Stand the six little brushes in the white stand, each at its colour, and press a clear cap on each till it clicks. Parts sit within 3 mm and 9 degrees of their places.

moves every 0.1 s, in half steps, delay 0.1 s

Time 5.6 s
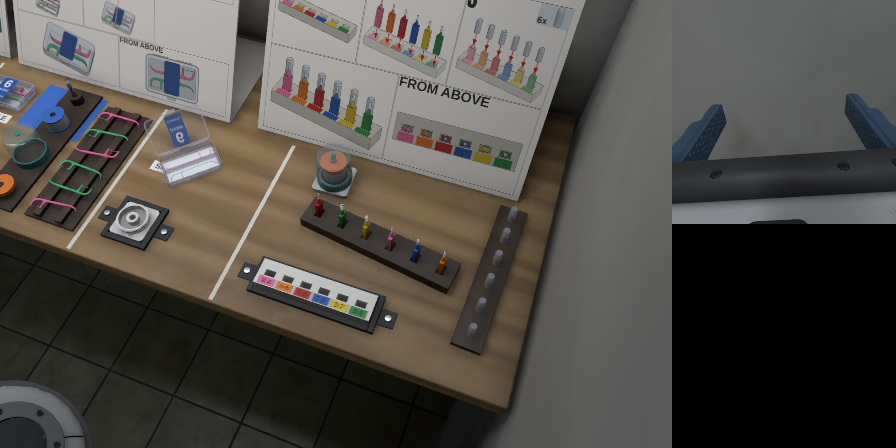C558 R499596220564530429425507434110e389529228

hold
B500500503
B500500511
B500500525
B500500541
R499500502 B500500557
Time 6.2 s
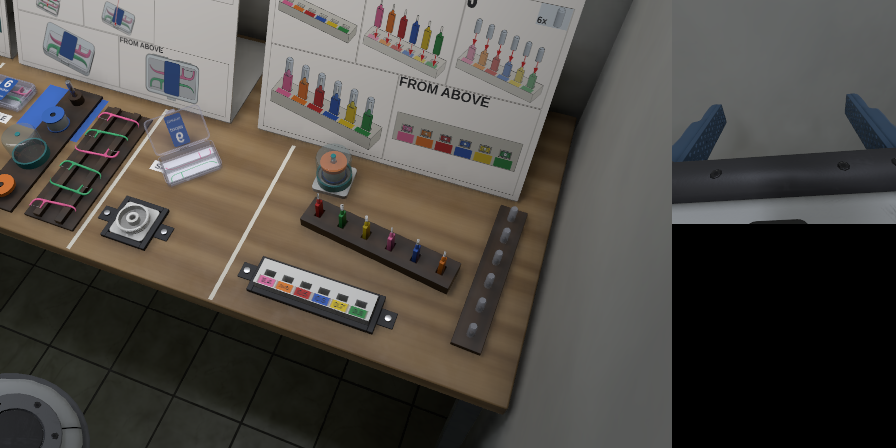C558 R499596224567530432428507431110e389529228

R500500503 B500500572
B500500586
B501500598
R500500503 B501499606
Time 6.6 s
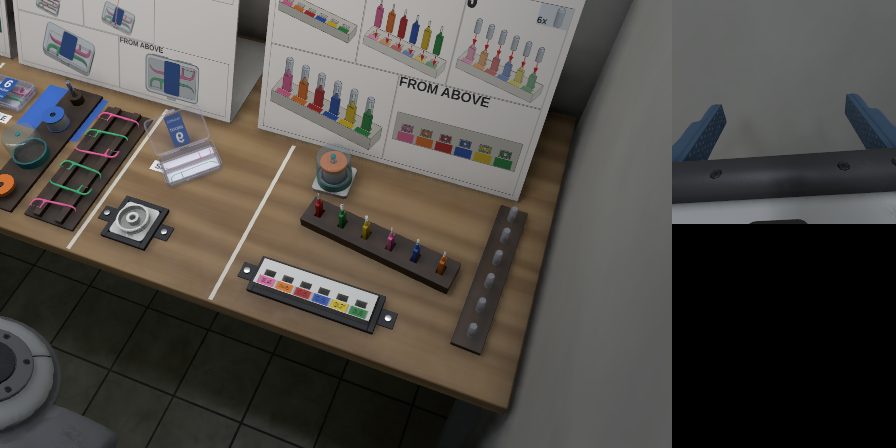C558 R498596239576530442438507422110e388529227

R500500500500498500500 B501498615
R500500500 B501499620
B500498623
B499497622
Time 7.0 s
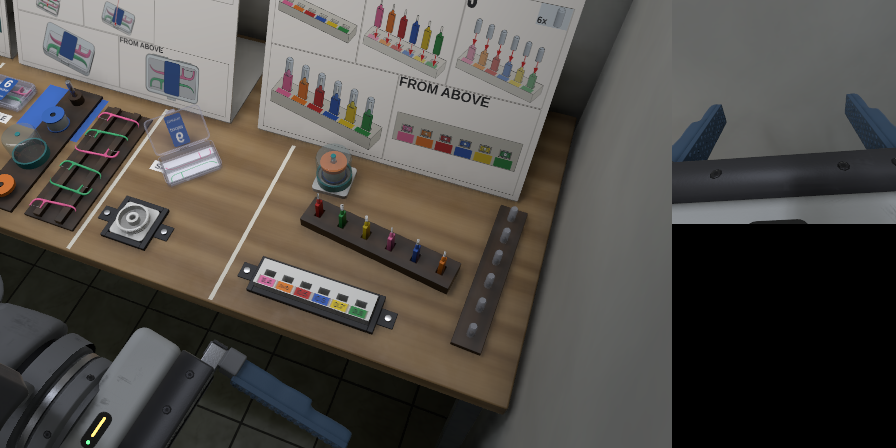C558 R492596261587529461457507410110e388529225

B500498616
B501499608
B500496598
B499495586
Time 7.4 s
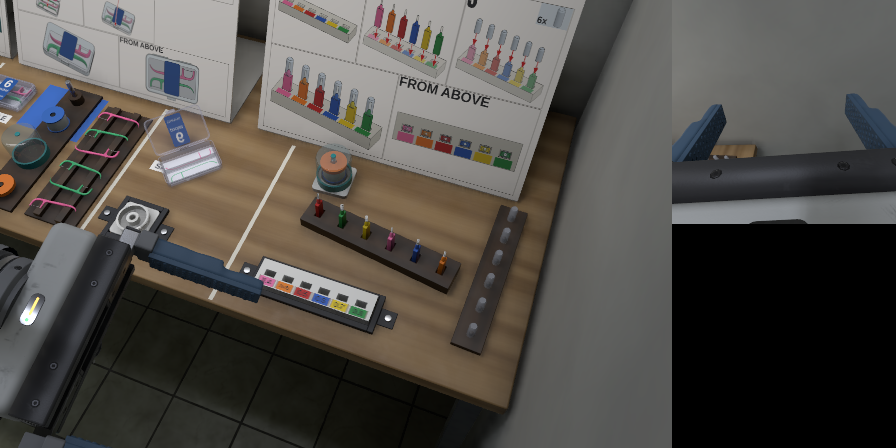C558 R481596282594529482479507402110e388529222

R506500492 B501498570
R494500508 B500496557
B499494539
R508500490 B501496524
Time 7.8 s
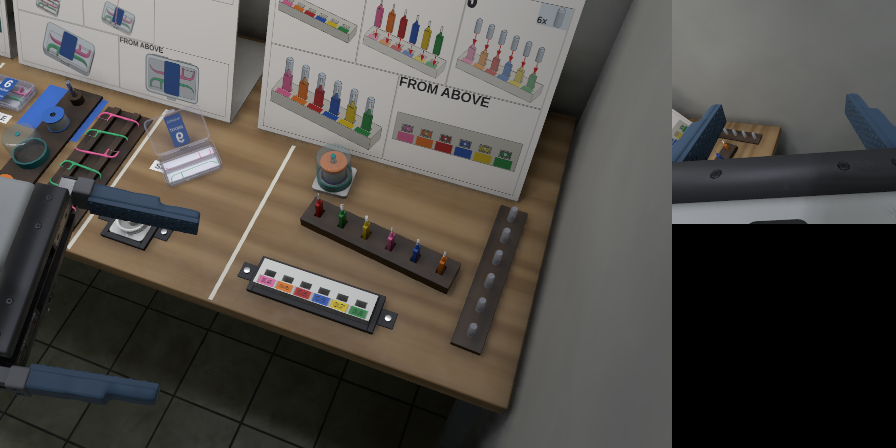C558 R474596291595530493491507401110e388529222

R498500500500502500500 B508496517
B520496517
B532496522
B540497529
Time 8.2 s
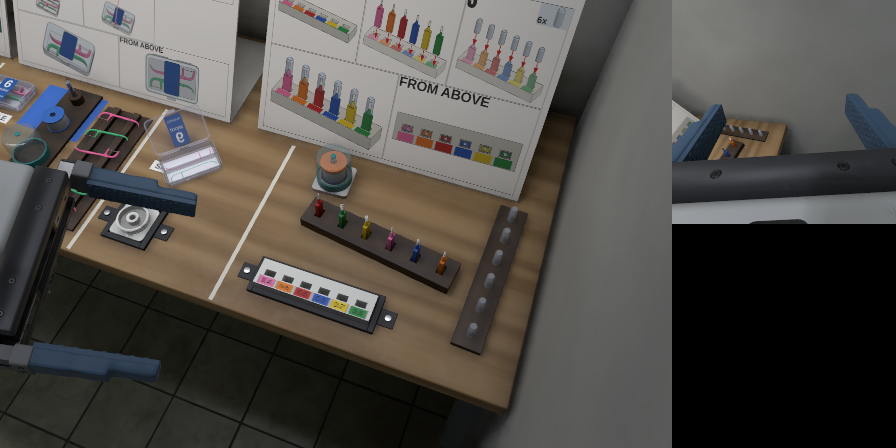C558 R474596299595530494491507401110e388529229

R497500505 B544498536
B543499541
B537500541
B526500538
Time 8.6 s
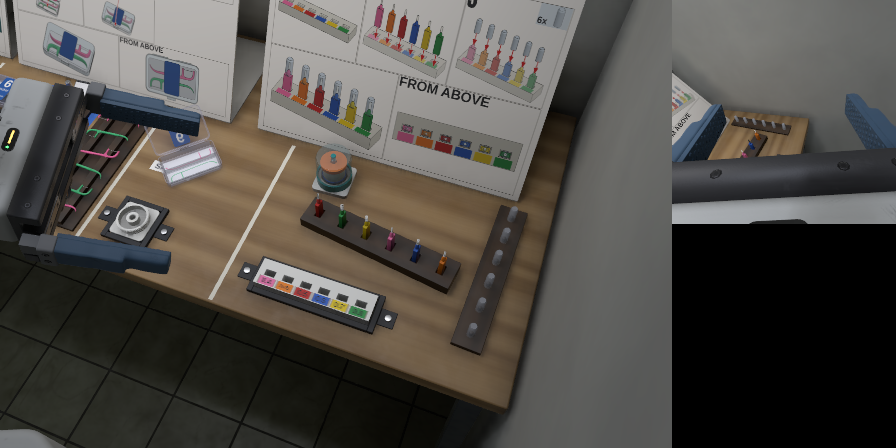C558 R470596321595530497495507400110e388529246

B513500530
hold
hold
R500500498
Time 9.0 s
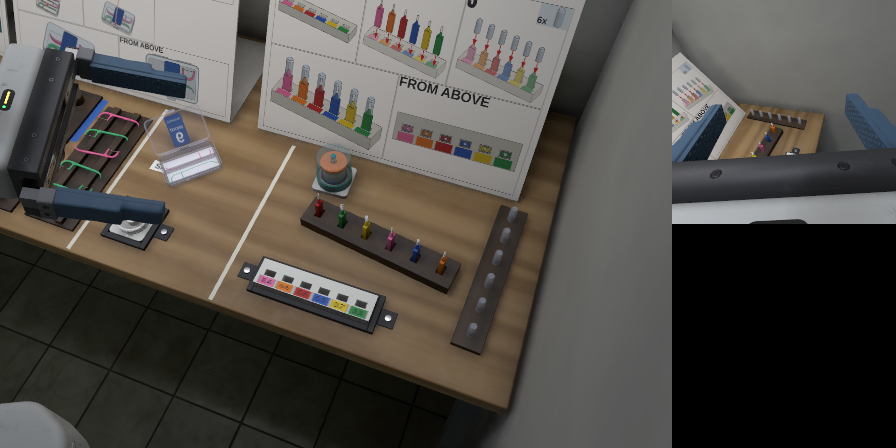C558 R468596325595530501498507400110e388529249

hold
hold
hold
B500500500
R500506500e500506500
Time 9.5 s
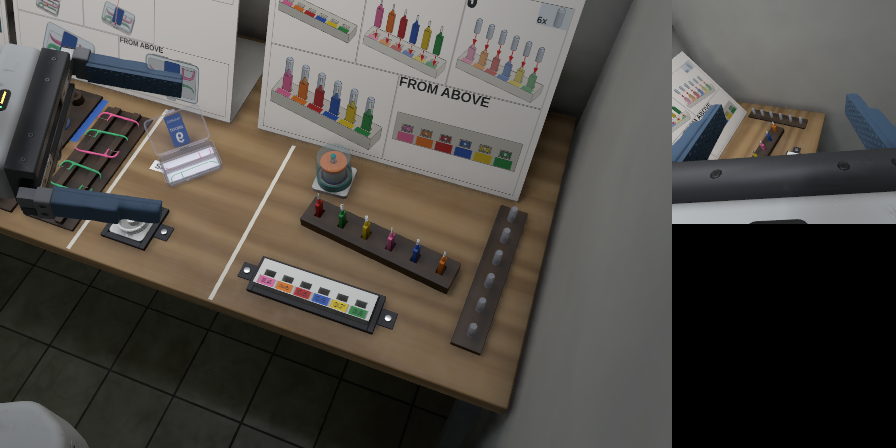C558 R468596325595530501499507400110e388529249

R500518500e500518500
R500532500e500534500
R500544500e500542502
R500554500e503544508
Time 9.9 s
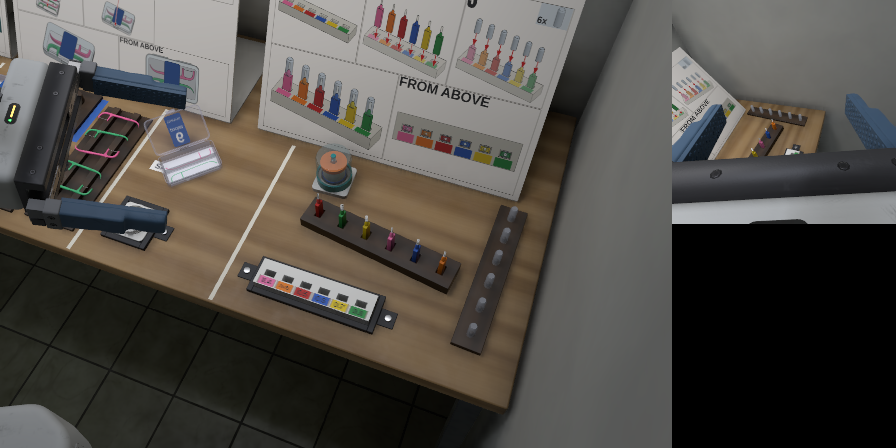C558 R468603325595530501499507400110e388535249

R500556500e503542508
R500548500e500544504
R500542500e500544500
R500538500e500544498
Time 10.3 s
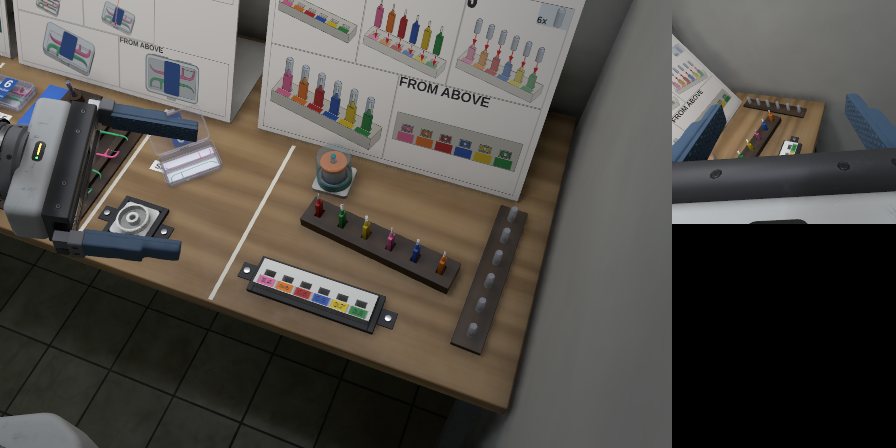C558 R468613325595530501499507400110e388543250

R500540502e500544498
R500544500e500544500
R500544500e500544500
R500542500e500544500
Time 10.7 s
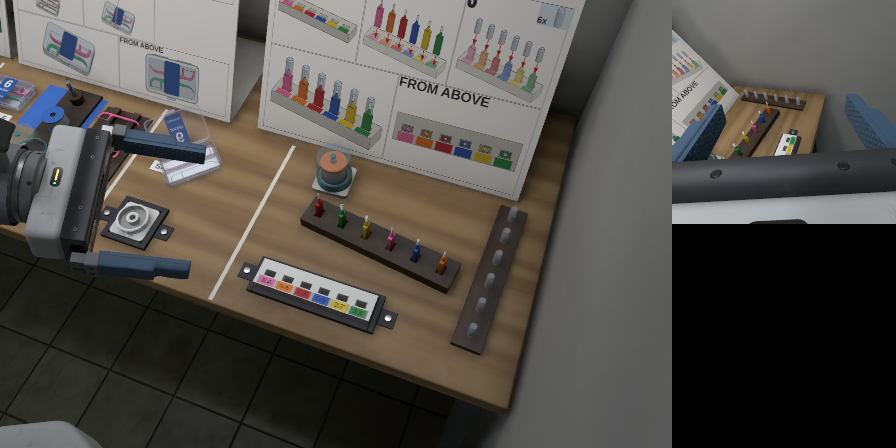C558 R468621325595530501499507400110e388552250

R500542500e500544498
R500542500e500544498
R500538500e498546496
R500526500e497542490
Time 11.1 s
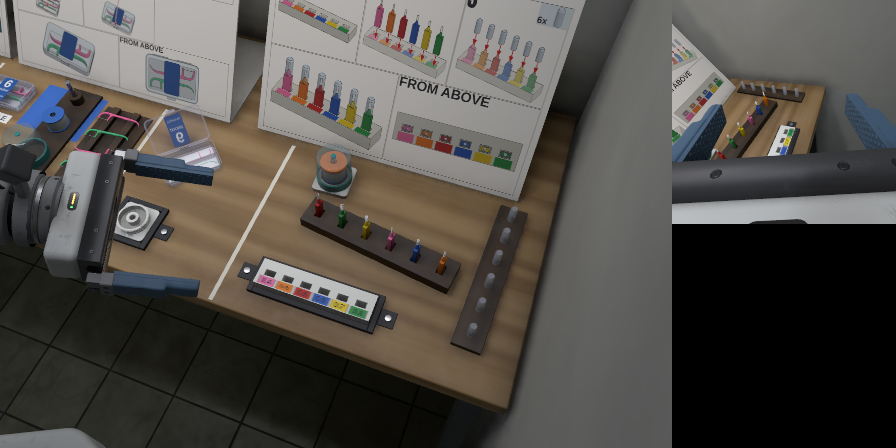C558 R468629325595530501499507400110e388561250

R500512500e497524492
hold
hold
hold
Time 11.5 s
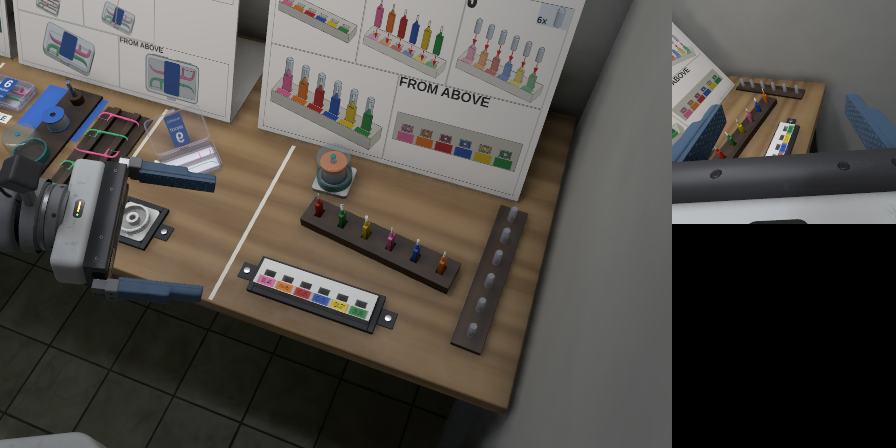C558 R468631325595530501499507400110e388564249

hold
R513514513494490506460
R524528528489480513460
R533536535485474517460
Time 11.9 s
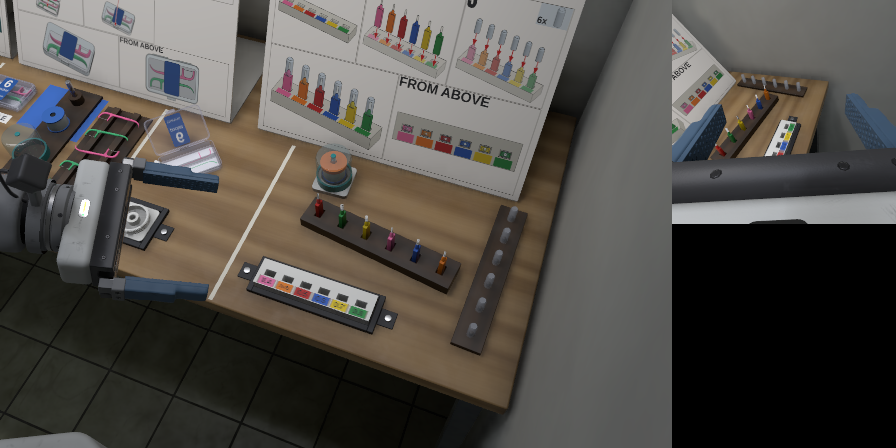C558 R471634329593535507507502400099e387564250

R533536537485472519460
R531536538485468519460
R531534538485466517460
R529534538487466517460
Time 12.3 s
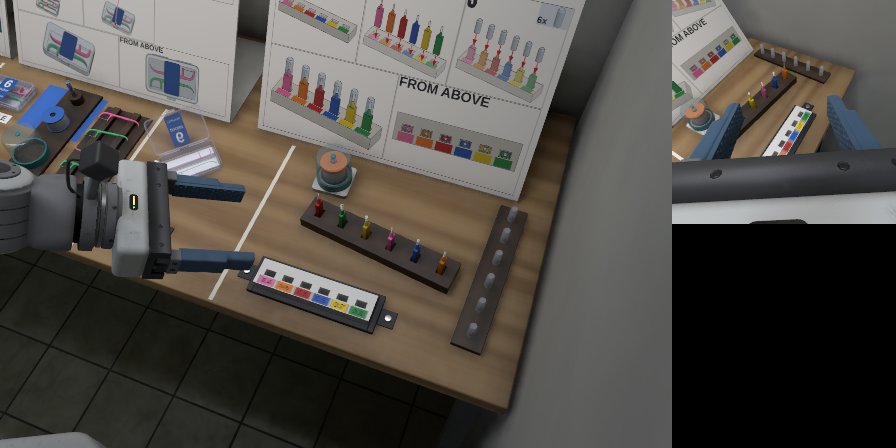C558 R476641335586547521526495403068e386563255

R529534536489466517460
R529534536489466515465
R527534536489464513500
R527532536491464513500
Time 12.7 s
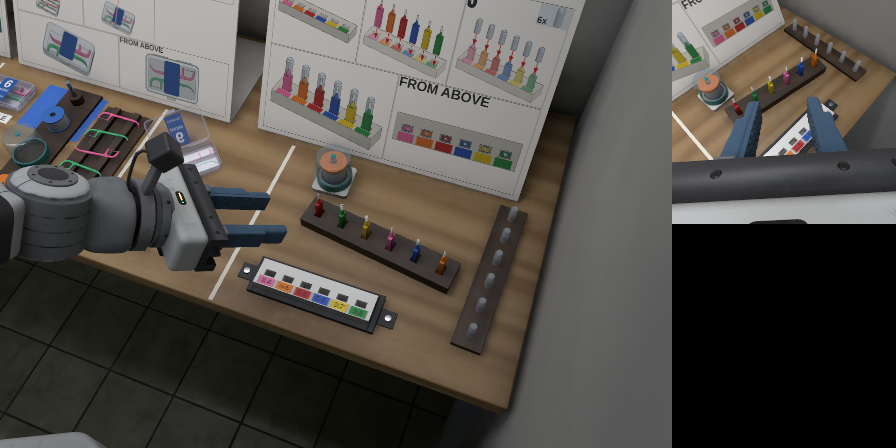C558 R482647343574558536548492413032e389563262

R527532534493464515500
R527530534495464512500
R527530534495464510500
R525530534497462510500
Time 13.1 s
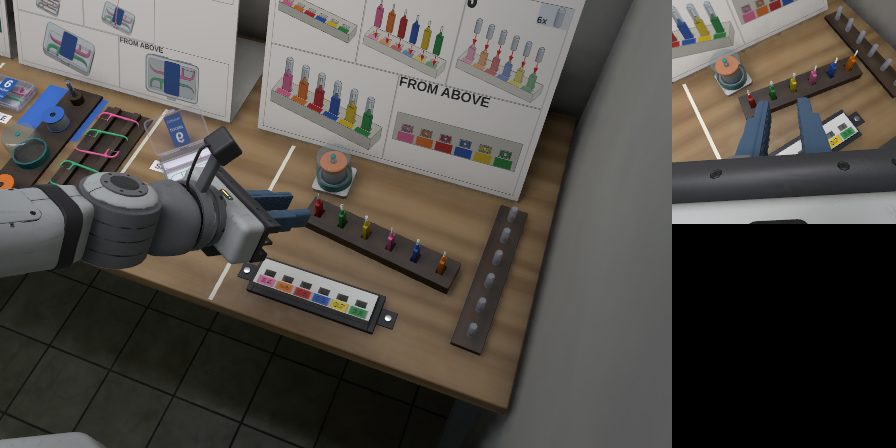C558 R488655351555566551572494430024e396562270

R525530534499462510500
R525528532503466510500
R522524528503470508500
R513514517502482504500
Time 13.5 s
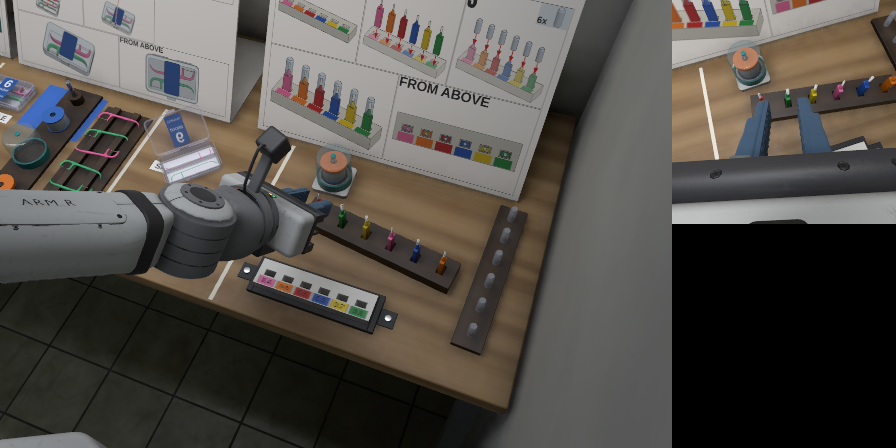C558 R493660357538568562586500449024e408564278

hold
hold
R500498500500500500500
hold
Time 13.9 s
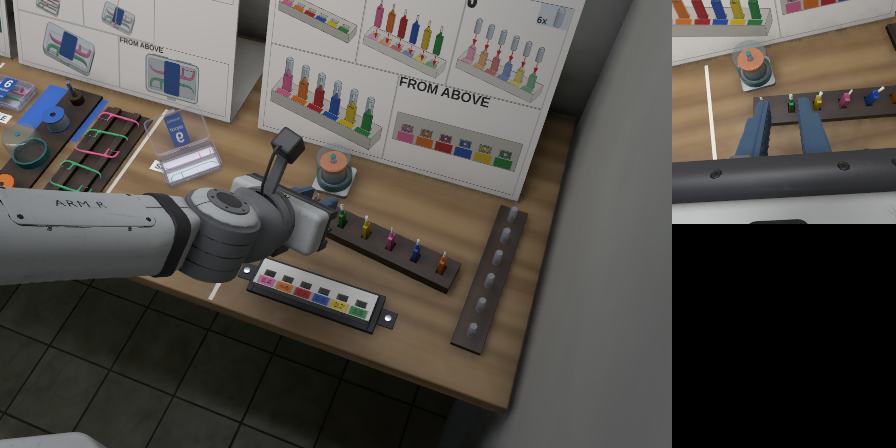C558 R493660357537568563586500450024e410564279

R500500500
R502510504
R511526509
R519546517
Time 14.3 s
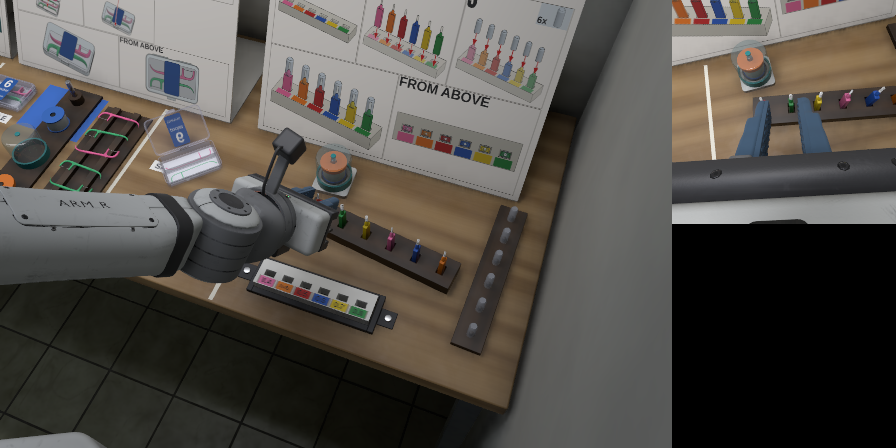C558 R494662358537568563586500450024e412564280

R524560522500498500500
R524564526
R520564526
R514556523
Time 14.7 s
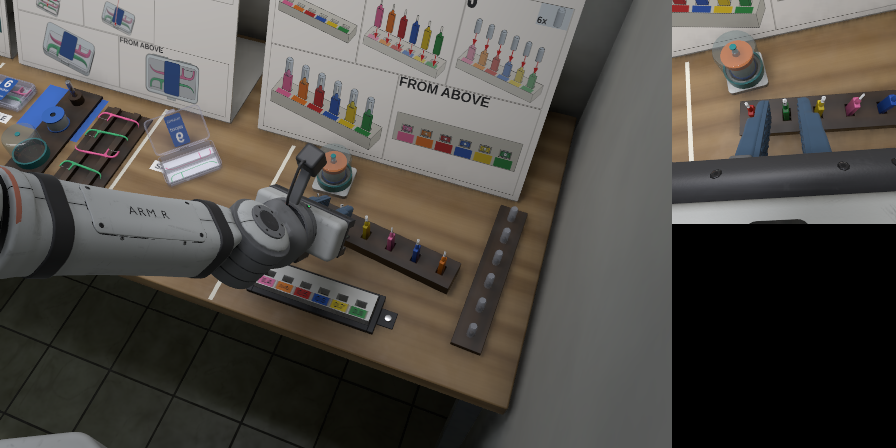C558 R499677363536568563587500450024e423569288

R509544517
R507526509
R502512504
R500502500
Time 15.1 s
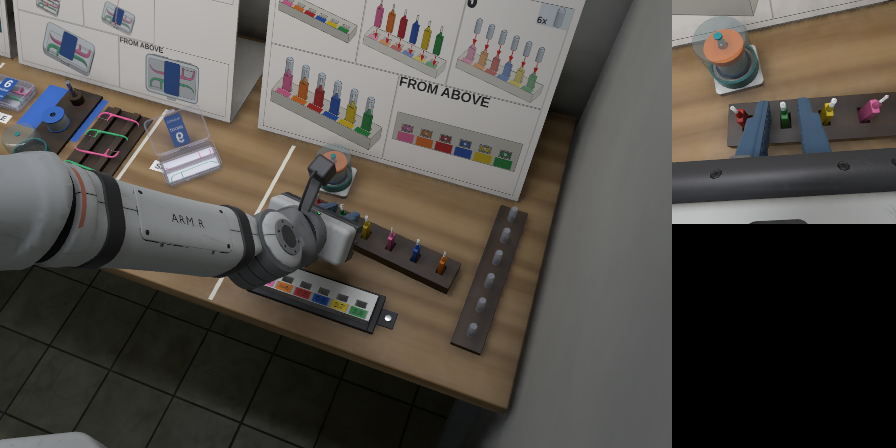C558 R500681365536568563587500450024e428571292

hold
R500500500500500500476
R500500500
hold
hold
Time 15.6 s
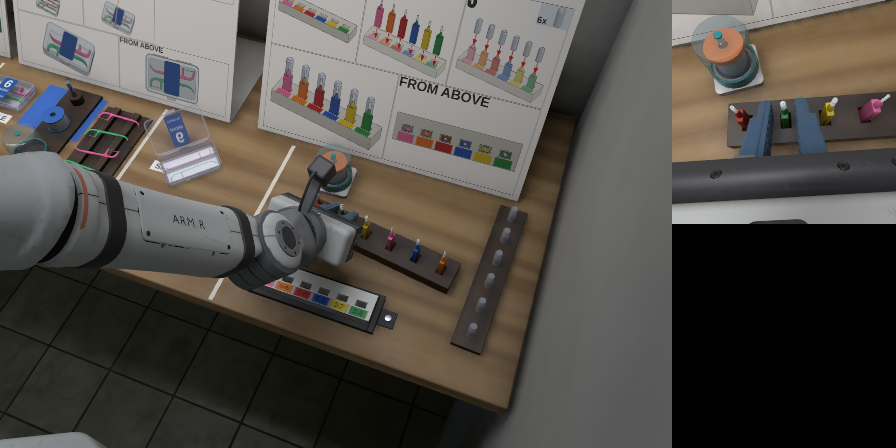C558 R500681365536568563587500450006e428571292

hold
hold
hold
hold
R500484500
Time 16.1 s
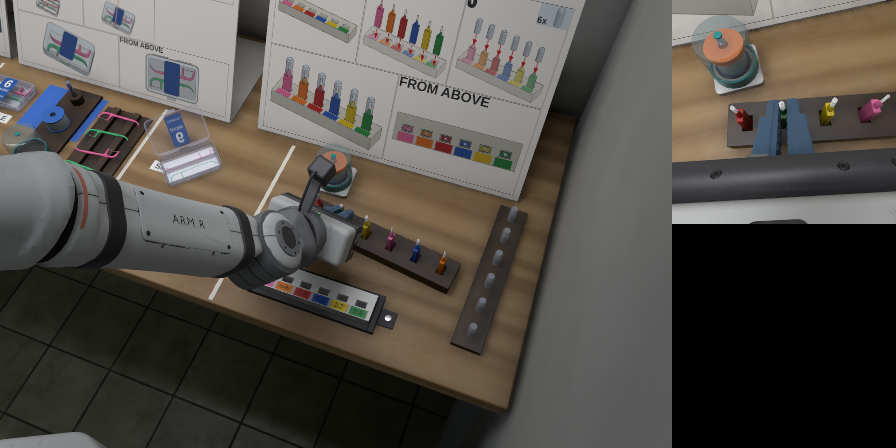C558 R500681365536568563587500450005e428571292

R500468498
R500450498500502500500
R500444498500508502500
R500450498500520502500
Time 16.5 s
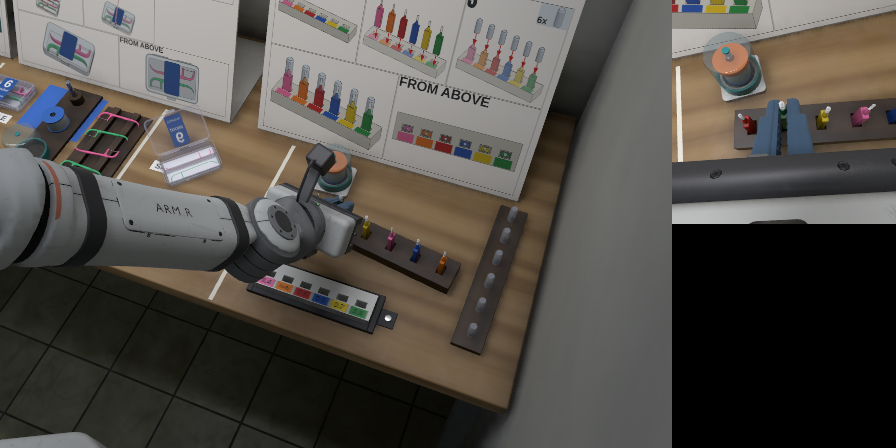C558 R500673365537568563586500449005e423569289

R500460494500532502500
R495470488498538504500
R493476483498540506500
R488482477500540506500
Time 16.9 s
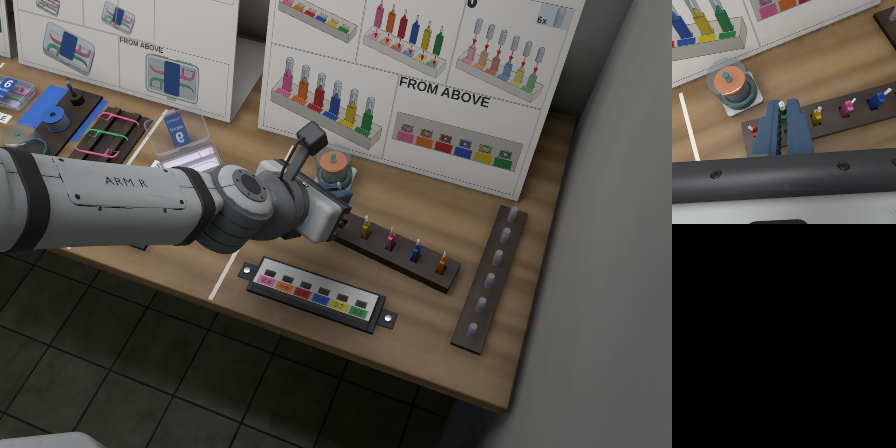C558 R499666363550570552571502429005e415566286

R484490477500540506500
R482496475498540506500
R482498475498540504500
R480502474500540504500
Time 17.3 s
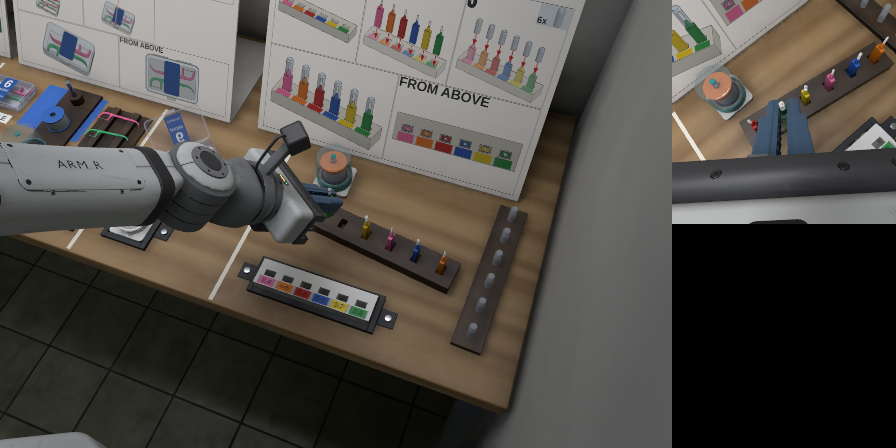C558 R496665358559572536548504413005e410565284

R480502474500540504500
R482504475500540504500
R482506475498540502500
R482506473498540500500
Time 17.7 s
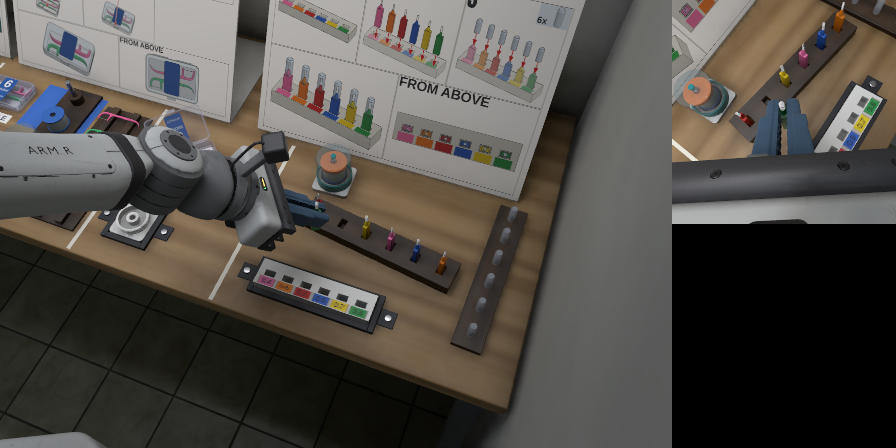C558 R492666352565573518522505403005e408564285

R480506474498540500500
R480508474498542498500
R480510476498540498500
R480510474498540496500
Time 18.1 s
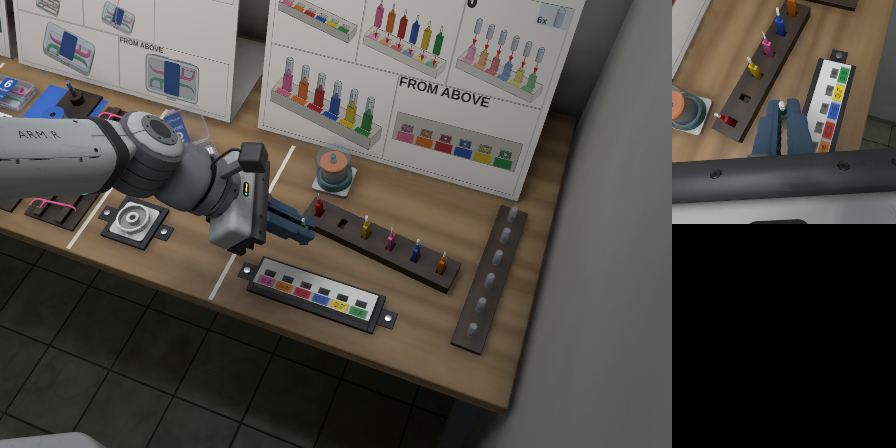C558 R488667347569573498494503400005e407565288

R480510472496540494500
R480512474493538493500
R480512476493534493500
R487508485496522494500
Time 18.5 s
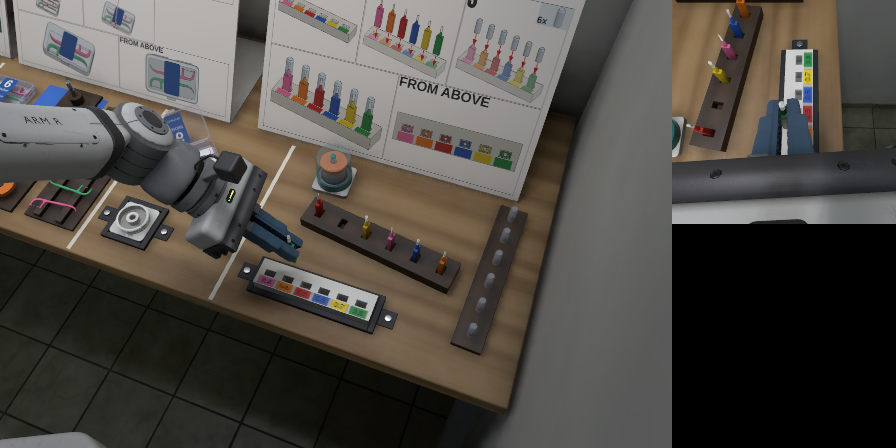C558 R483669341569568476466501406005e409567294

R495502492498510498500
hold
hold
hold
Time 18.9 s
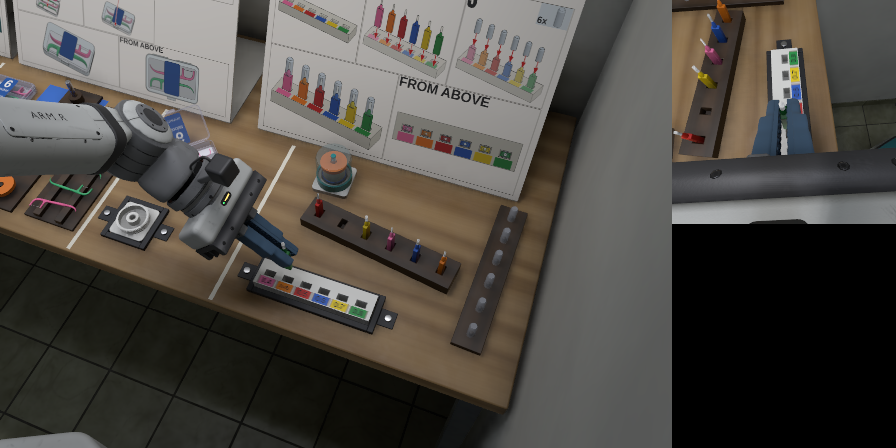C558 R483669341568568474464500407005e409567296

R515506493
R533512485
R550516478
R558516475
R552516476
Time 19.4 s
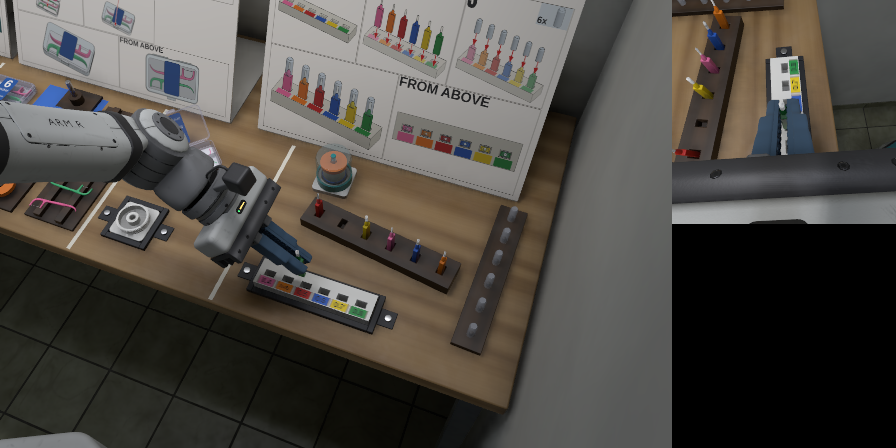C558 R490672338568568474464500407005e413568296

R539512481
R519506490
R506502498500502500500
hold
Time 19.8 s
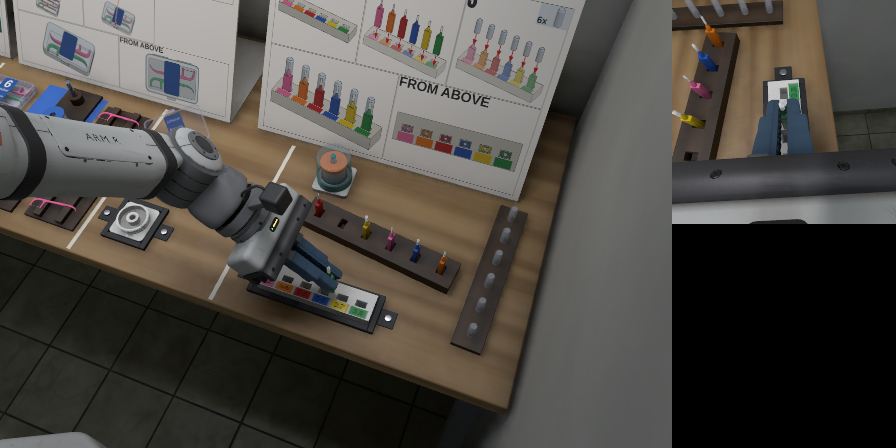C558 R497674334568568474464500407005e416569297

hold
R500498500
R512500495
R531500487
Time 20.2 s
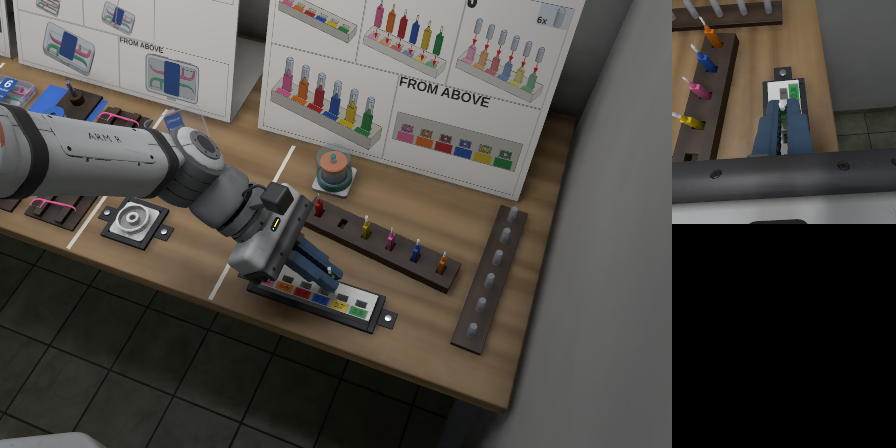C558 R498674334568568473463500407005e417569297

R545504484
R547506484
R533512487
R515514493
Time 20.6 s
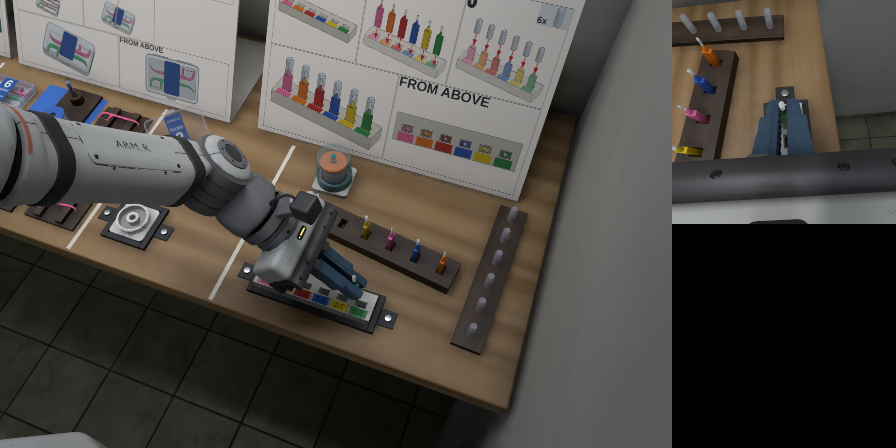C558 R506676331568569473463500407005e421570298

R504514498
R500516502
R500520502500498500500
R498520500
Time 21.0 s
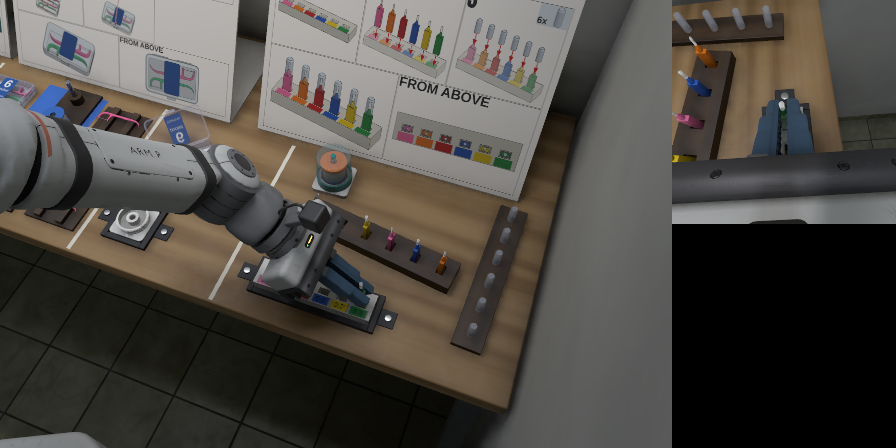C558 R507679331568568474464500407005e423571299

R498516498
R500514500
R500510500
R500504500
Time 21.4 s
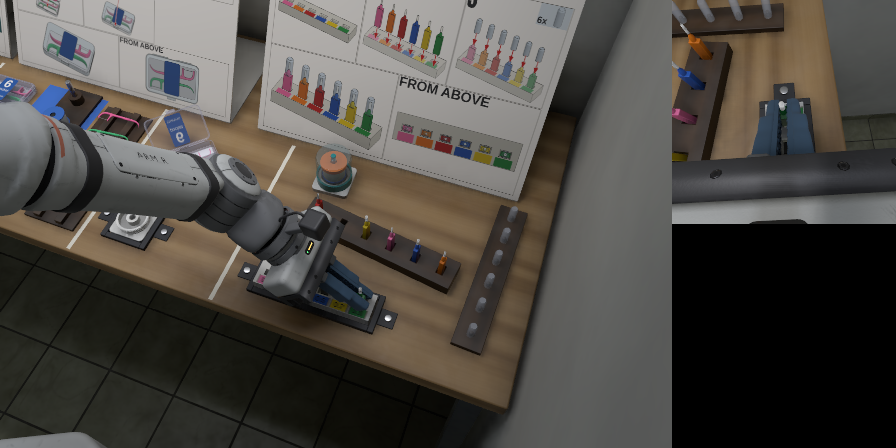C558 R506682331568568474464500407005e424572301

hold
hold
R500502500500502500510
R500502500500502500509
hold
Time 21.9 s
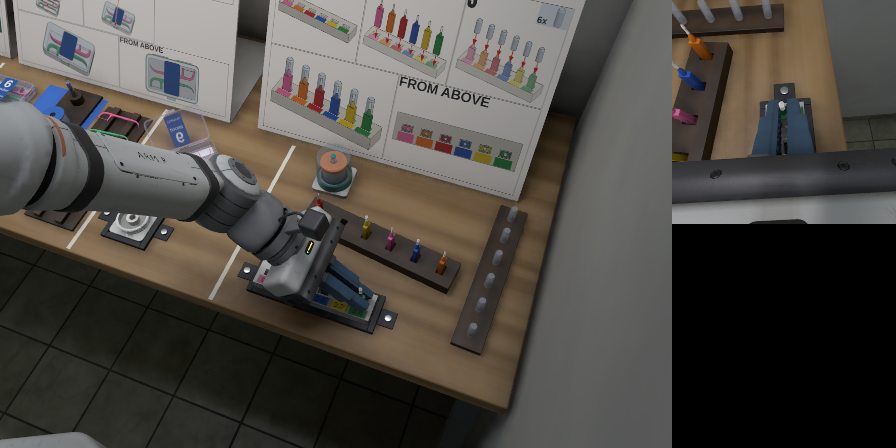C558 R506682331568568473463500407009e424572301

hold
hold
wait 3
R484480505
R469462513500498500510
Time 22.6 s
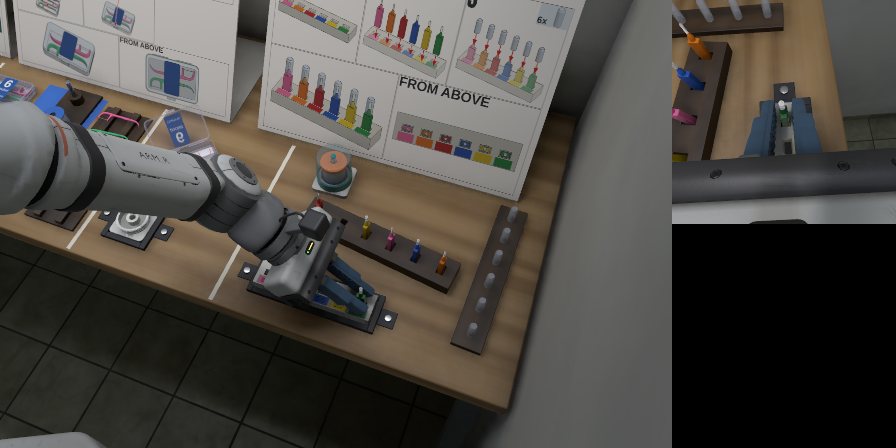C558 R506682331568568473463500407014e423572300

R463454517500496502500
R473460516500492502500
R487468517502480502500
R495476516504468504500
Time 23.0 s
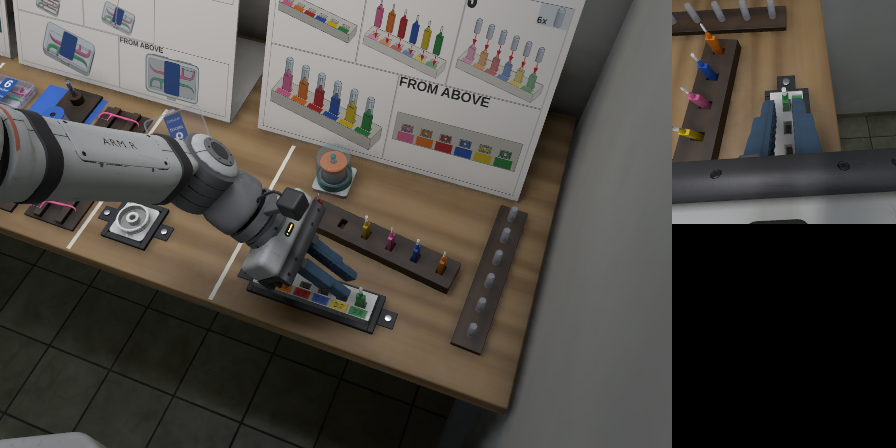C558 R500673335569569479470501405014e416568295

R501482516504462504500
R503484518502460504500
R506484520502460502500
R506484520502460502500
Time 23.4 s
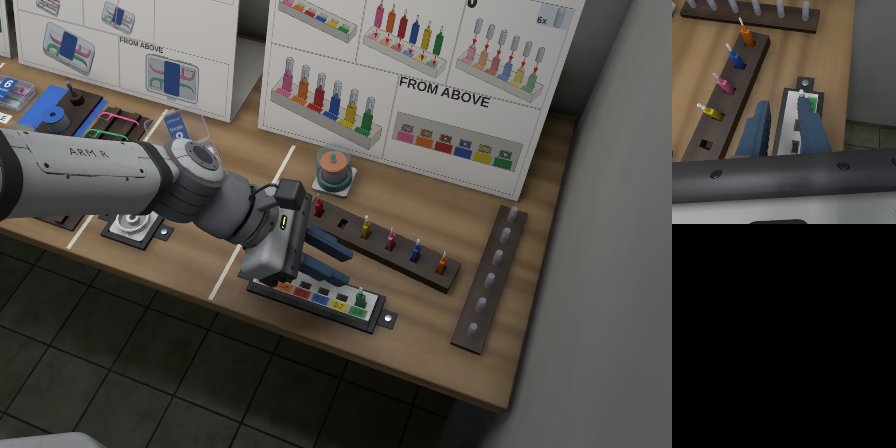C558 R501669339571571499497502400024e412566288

R508488519502460502500
R508490521500460502500
R508494521500460500500
R508494523500460500500
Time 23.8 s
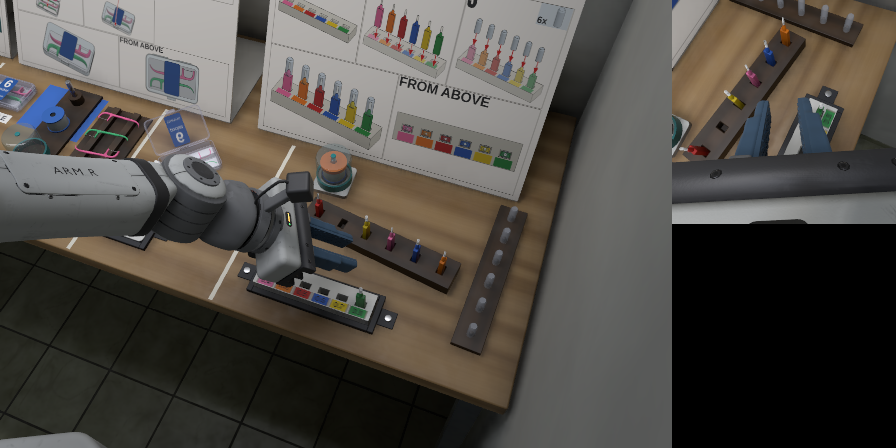C558 R502667343567571519524503403024e411565284

R506496522498460500500
R508498523498462500500
R508502521498462500500
R506502524498460500500
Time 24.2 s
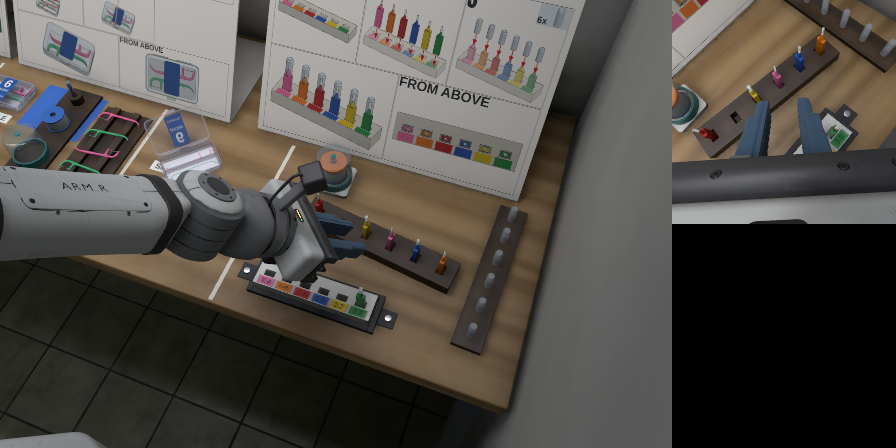C558 R504667348560572536550502413024e412565283

R506502522498460498500
R506504522498460498500
R506506522498460500500
R506508520500460500500
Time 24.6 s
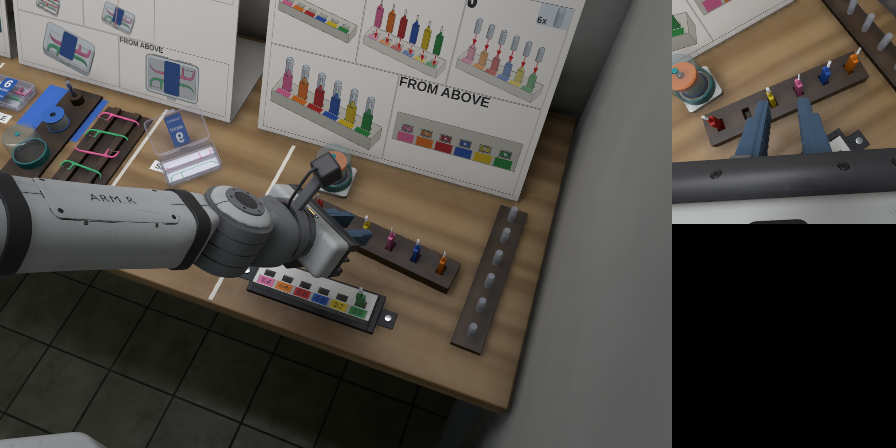C558 R504668351550572548569500428024e417566283

R506510520500460500500
R504510520500464500500
R503506514500476500500
hold
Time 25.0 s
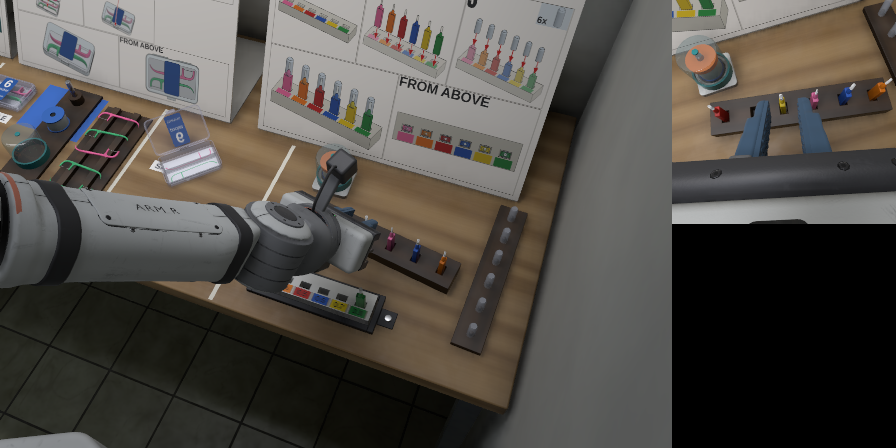C558 R505670355535572560586500448024e423568285

hold
hold
R502514506
R507530511
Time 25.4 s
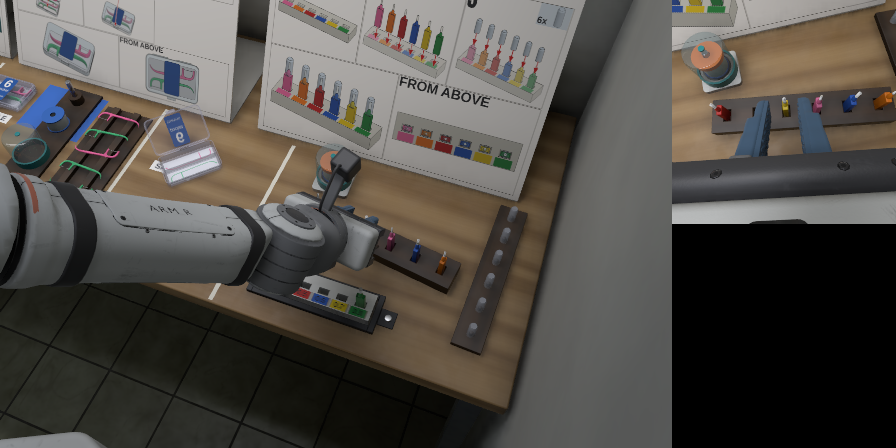C558 R506670356534572560587500450024e424568285

R512544519
R512546519
R509538517
R505528512
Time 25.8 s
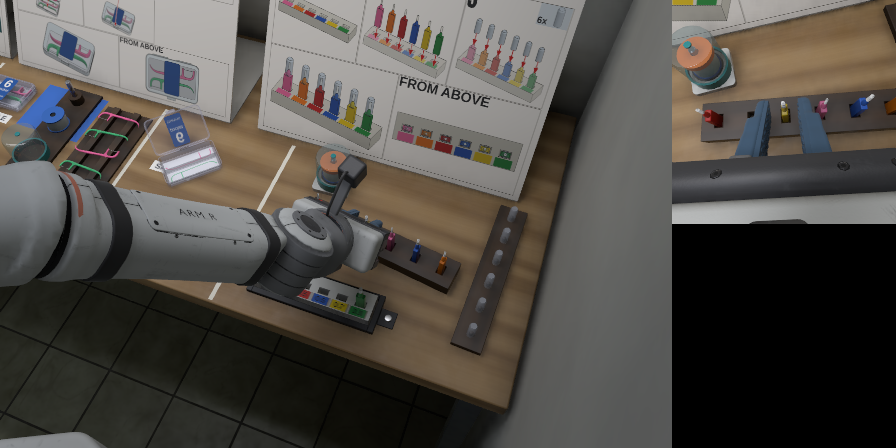C558 R508679360534572560587500450024e430572290

R502514506
hold
hold
R500500500500500500476
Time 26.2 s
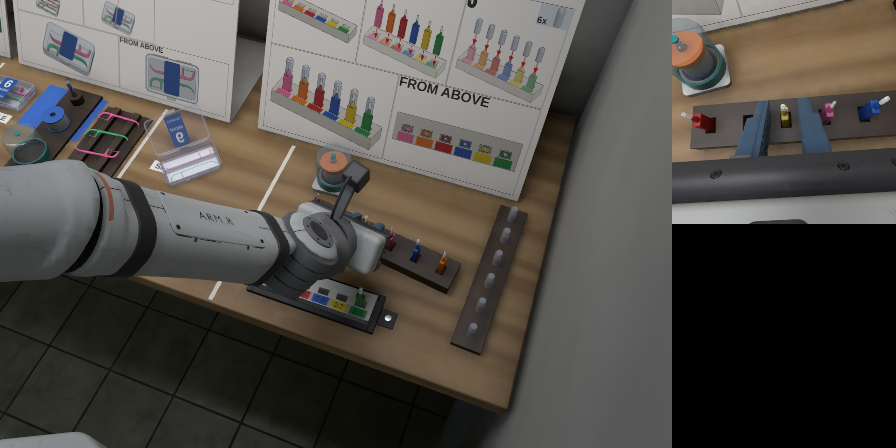C558 R508681360534572560587500450024e432572291

hold
hold
hold
hold
